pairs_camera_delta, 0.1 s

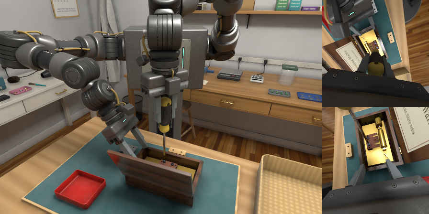R -68 137 613, 54 82 19, -37 43 -82, 59. L 11 22 528, 1 89 46, 86 -25 45, 33. Camera 488, -1 -88 -47

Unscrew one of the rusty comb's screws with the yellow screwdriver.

R: position x=+0 y=+4 z=+2 rotation rx=+0.2 ry=-0.2 rz=+0.2 grip=+1 | L: position x=-2 y=+2 z=-1 rotation rx=+0.3 ry=+26.9 rz=+14.2 grip=-32
